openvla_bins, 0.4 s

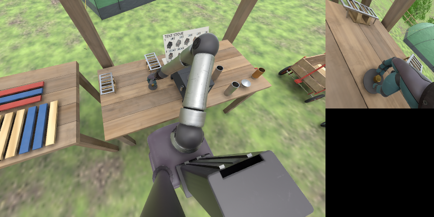R -90 -213 952, -1 44 90, -76 -59 28, 34, tips 15 22 124, 24 72 125, 6 71 125, -10 40 66, -21 39 60. Base. Camera 801, 0 -44 -90

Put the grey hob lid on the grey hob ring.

128 128 128 128 128 128 77 128 132 128 128 125 128 128 124 128 128 128 128 128 128 128 128 128 128
